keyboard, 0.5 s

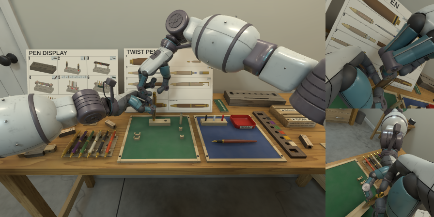R -32 278 541, 0 100 0, -89 0 -46, 9, tips 24 38 133, 26 79 136, 9 54 93. L -29 336 540, 90 42 8, 13 -9 -99, 0, tips 25 -43 133, 27 -71 136, 9 -55 79. Base. Head 0 32. Camera 419, 0 53 84, 100 0 0

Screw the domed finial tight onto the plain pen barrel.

R> a1 s1 x5 thumb 0 4 0 index 1 -5 0
